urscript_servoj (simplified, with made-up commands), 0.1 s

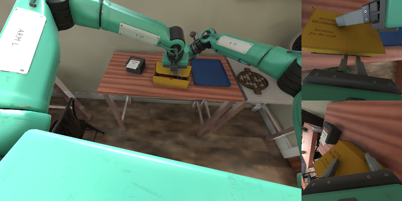R joints 89 20 -100 61 -46 56 -10, 745 -7 91, -1 68 -73, 58 -59 -56, 81. L joints 110 16 -116 96 -86 56 76, 623 -18 112, 27 -16 -95, -7 -99 15, 24. Torso joints 438. Base. Camera 126 14 533, 57 12 -81, 20 -98 0
right: servoj([1.5620, 0.3542, -1.7522, 1.0647, -0.8093, 0.9847, -0.1827])
right: rq_move(68)
left: servoj([1.9210, 0.2763, -2.0208, 1.6750, -1.5073, 0.9772, 1.3332])
left: rq_move(200)
set_torso([0.438])
set_base([0.000, 0.000, 0.0000])

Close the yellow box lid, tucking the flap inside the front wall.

right: servoj([1.5565, 0.3509, -1.7544, 1.0584, -0.8138, 0.9819, -0.1887])
left: servoj([1.9072, 0.2729, -2.0224, 1.6566, -1.5088, 0.9718, 1.3112])
left: rq_move(199)
set_base([0.000, 0.000, 0.0002])
